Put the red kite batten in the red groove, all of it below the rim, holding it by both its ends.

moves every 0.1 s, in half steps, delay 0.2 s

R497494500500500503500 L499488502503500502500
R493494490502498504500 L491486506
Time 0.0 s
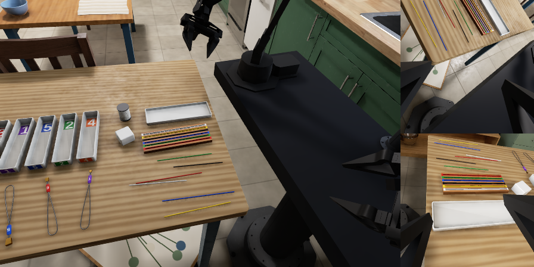C548 R507609433499553415410463478066 L568593307445564554547470583066

R487496478505494504495 L479484512503498502495
R478500449512486504500 L462490524503496500500
R471506418520476503494 L444502538501492496494
R466514385529466502500 L429518552497490490500
R462522357535458504494 L416530562496488489494
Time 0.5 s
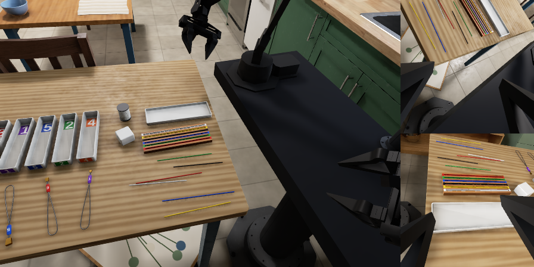C548 R505609429502556417411464473055 L565593308445564554547470583055

R459528337540452507500 L408540569492488487500
R455534329542448511495 L403546572492486487495
R457536330544446515500 L402548574491484486500
R459536334544446518494 L403550570491482486494
R461536341542446521500 L408550566491482488500
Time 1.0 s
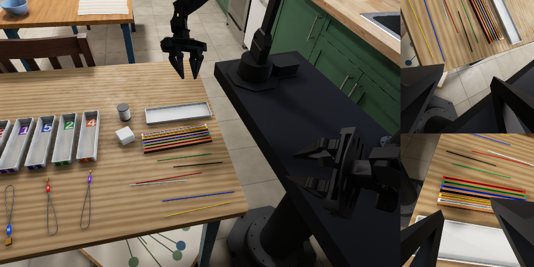C548 R498614404522574437423474442044 L550600319447571546536470588044

R462538347540448527494 L413552562490480490494
R465538354537448530500 L418552559492478491500
R467536360535450534494 L422554557490478493494
R468536369532450537500 L426554555490476493500
R468534379529452542494 L431556556489476494494
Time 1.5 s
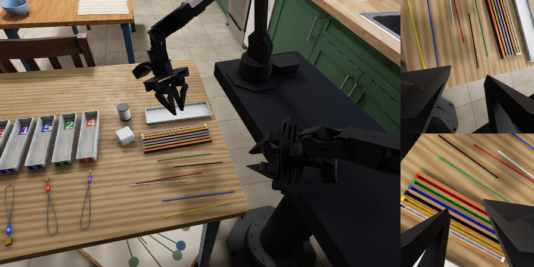C548 R490623373525593472454487412026 L532613332449579532519474595026

R469536387525452544500 L436556552491474496500
R471534396521452546500 L441556548491474498500
R472534404517454548500 L445556544492472501500
R473534410511454548500 L450554540492472501500
R475532416505456546500 L456552535492474501500
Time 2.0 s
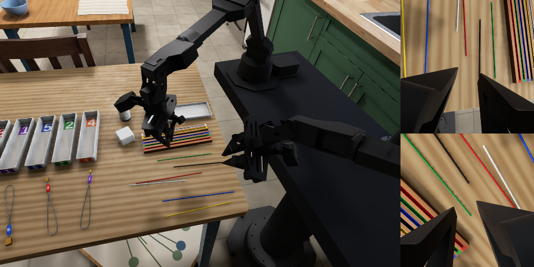C548 R484631354507600493483495402020 L521625339448583519502479598020

R476526422501460546500 L463546530493476502500
R480524437500464540500 L469538524494478505500
R484522451499470534500 L474530521495480506500
R489518464498474526500 L481520518498484506500
R492510474497482520500 L485510514499488504500
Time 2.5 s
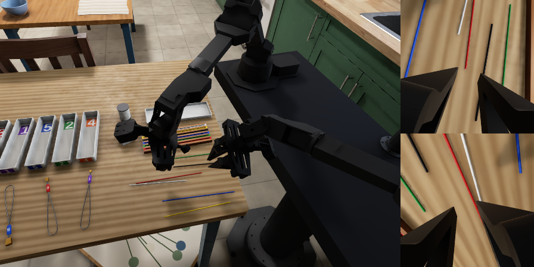C548 R480640341479598497512500401020 L513639345446584503483486598020

R495504484498488513500 L489500512
R497500490
hold
hold
R500494497499498502490 L495480506502500504491
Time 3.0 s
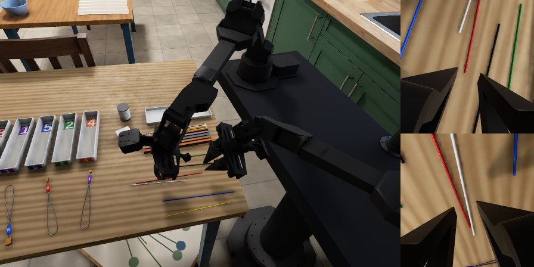C548 R479643338471596495519500402020 L512643346446584499478487597020

R490496497 L489486504
R480498497 L480492503
R468506499 L473502502
R461508498 L467508500
R463510500 L466512499
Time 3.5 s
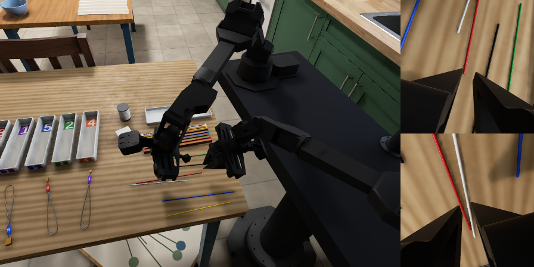C548 R478644338471596495521501402010 L510644346445584499479487597011

R466510499 L469512502
R473504500 L474506501
R480496500 L482500501
L487492500
R492488497
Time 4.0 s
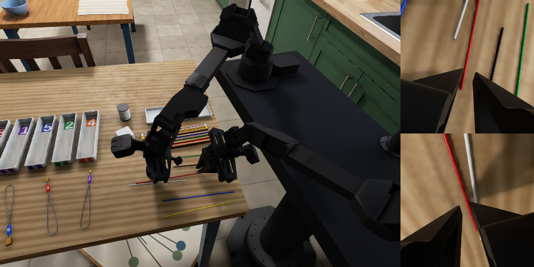C548 R473649339471596496520502402010 L506649346445584499479487597011

hold
hold
R496500499 L492484501
R497510500 L494488501
R494512498 L494492501
R491508496 L496496499
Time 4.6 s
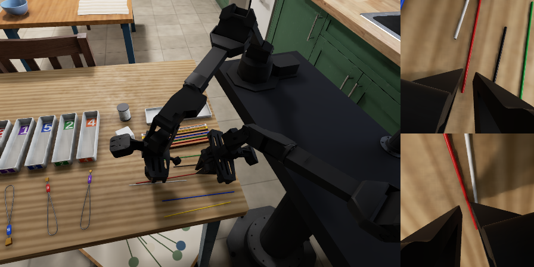C548 R472649339471596495520501402010 L506650346446584499479488597011

R482502494 L494496501
R473498492 L494496501
R463498492 L496496499
R455498496 L494498498
R451500498
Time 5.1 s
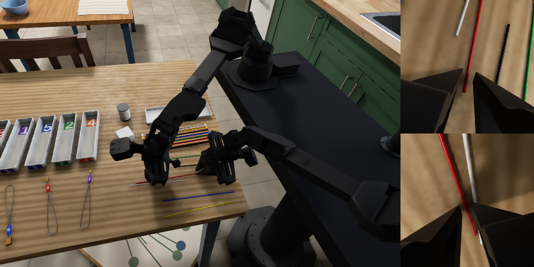C548 R472651338471596495521501402010 L506651346445584499479487597012

R452500501
R458500506 L494500498
hold
hold
hold
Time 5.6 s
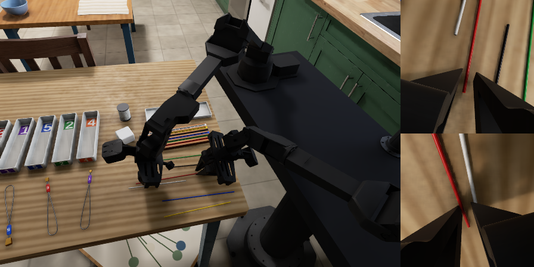C548 R468651336472596494521500402010 L506651346445583499479487597012

R474500511
hold
hold
R477500510500502503490 L494500498504498501488
hold
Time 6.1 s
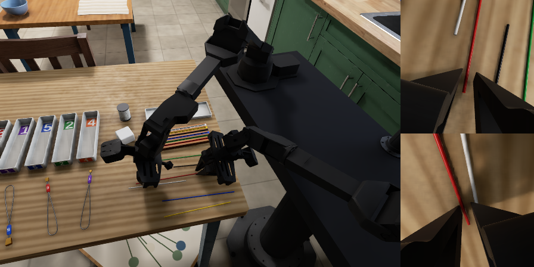C548 R467651336472596494521500402010 L506651346445583499479487597012

hold
L500498497500500500500
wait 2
R485456496494500505500 L499480502503496500500
R484418491491498508500 L496456505506492502500
R490398497493498510500 L492410517512490507500
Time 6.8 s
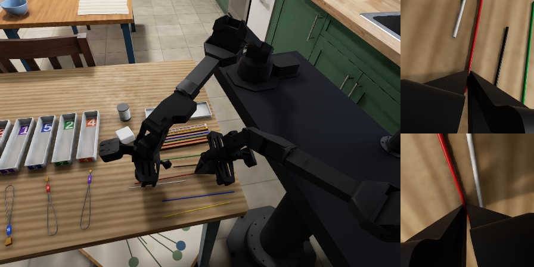C548 R466651337471596494521500402002 L505652346444583500479486597002

R495384506497498510500 L490370533522494514500
R500376520503498512500 L492366547531496516500
R505386536513498512500 L498374559538498516500
R507404550519498514500 L502382574547500518500
R510420560524498515500 L503400582550500517500
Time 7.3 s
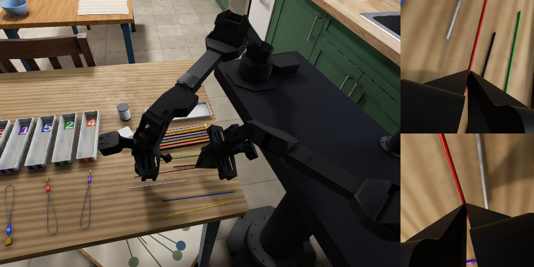C548 R467644341469595499521506403002 L506645350443582504474478594002

R510432563525498516500 L504414588551500518500
R509438564527498518500 L504428588551500518500
R509442564527498518500 L505454586550500517500
R508444563525498516500 L508480583546500515500
R507450558524498515500 L506484579544500515500
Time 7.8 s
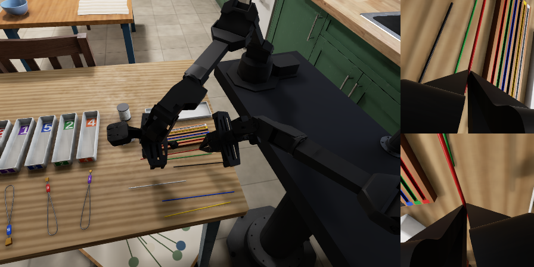C548 R469641353464592517522526406001 L508642363439576523476454585001

R508460549522498514500 L505490574539502514500
R508484536516498512500 L504498561530502513500
R508502523511498508500 L504496548523502510500
R504504511505500506500 L500492533
R503502502502500504500 L497486520
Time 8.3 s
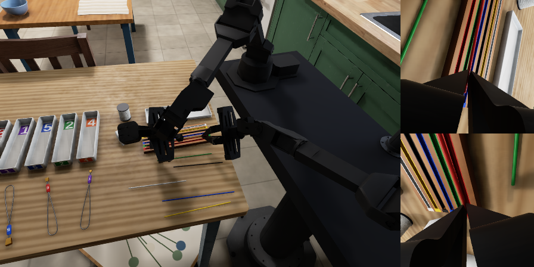C548 R470643365459584535521546414001 L510644375434563540478433571002

R502500497
hold
hold
hold
R502498494 L497476510
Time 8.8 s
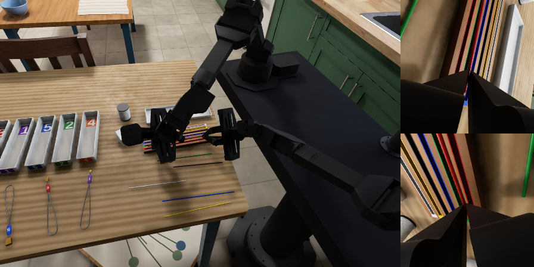C548 R471644366458583537521548415001 L510646377433562542479431569002

R502500494 L496482509
R502504494 L497490508
R502504494 L499494504
R502502494 L499494502
R502500497 L499492502
R502498497 L498486503
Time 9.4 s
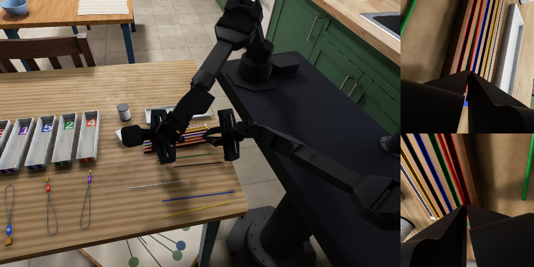C548 R471645366458583537521549415001 L510647378433561542479430568002

hold
hold
R500496497499498502510 L496480505505500504510
R500496497499498502508 L496480505505500504508
hold
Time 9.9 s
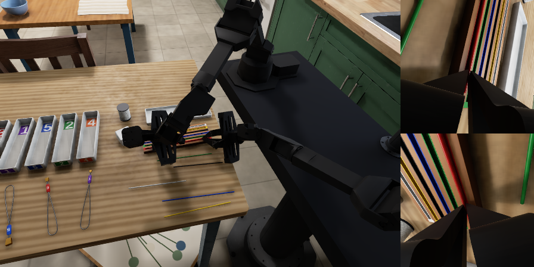C548 R471646366457583537521548415003 L510649377433561542480430569002

hold
R504498498
hold
hold
R499466492493500502500 L491434508508500506500
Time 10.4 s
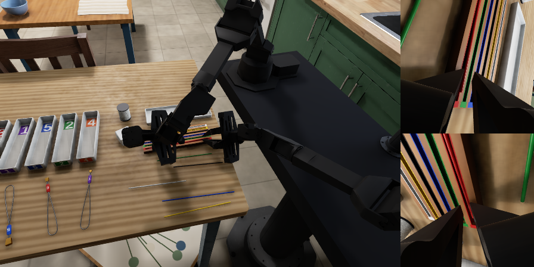C548 R471646366457582537521549415008 L510648378432560543481429568009

R497440488488500506500 L488392509513500510500
R504432488485500506500 L500374487511500506500
R515428494481500506506 L515360456506500499504
R533432500475498504500 L532352424500500493500
R552440507467496500500 L546356399495500486509
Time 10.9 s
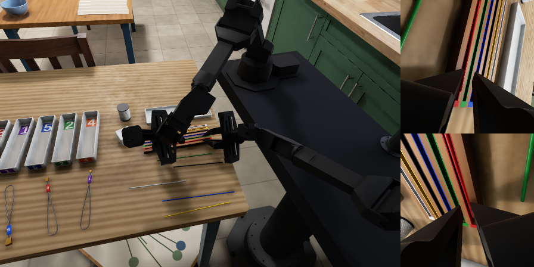C548 R471645366457583536521548415009 L511648377433560543480430568010

R573452512461496498500 L558362379492500481500
R590460517455496496500 L568368366490498477508
R598470519454496495500 L577372358488498473500
R604476518451494496500 L579378357488498473500
R600480517452494497500 L569392377491498478500
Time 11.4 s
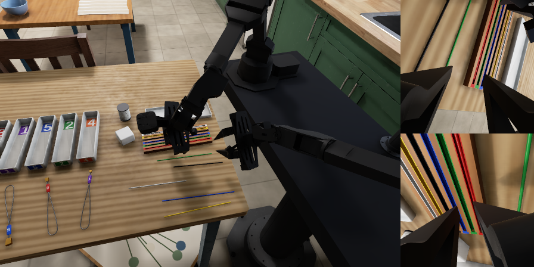C548 R483643370459589521523532408014 L522634355444575536471442576030

R594482515455494496500 L553406402495498484500
R574482511462496497500 L535424434500498490500
R555480506470496497500 L521436456501498496500
R533476500 L511444476
R516474495
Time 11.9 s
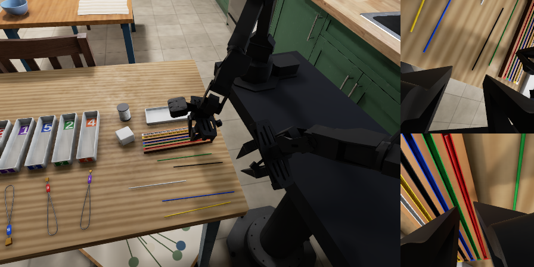C548 R500645375463593500526510404014 L533625336456585528462454581030

R506472492 L499448494
hold
R500468490489500504500
R497458488488500506500
R496446485487500508500
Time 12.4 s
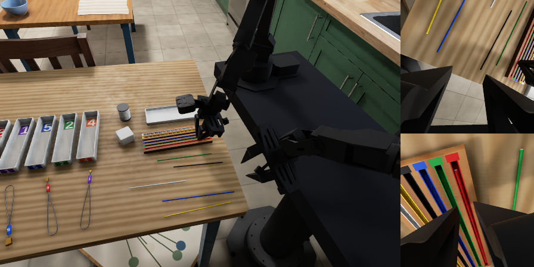C548 R504646376465593494527504404014 L535624333458587526461457581030

R497428488
R501414496492500504505
R507406510495500504500
R513402520496500502510
R517398528496500502500
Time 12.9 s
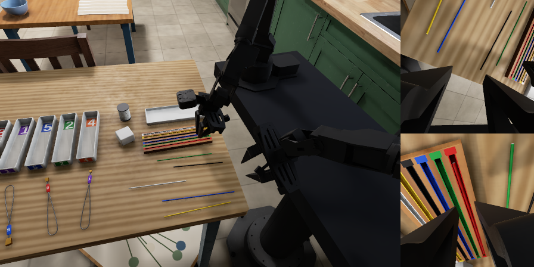C548 R504642376463593492527503404019 L535624333458587526461457581030

R522402537
R524414538496500502500
R523426532
R517444520
R512460511
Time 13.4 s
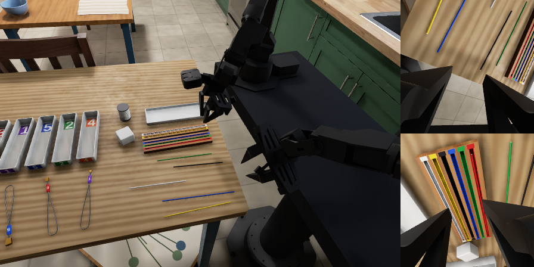C548 R507628382464593494526504404029 L535624333458587526461457581030

hold
hold
hold
hold
hold
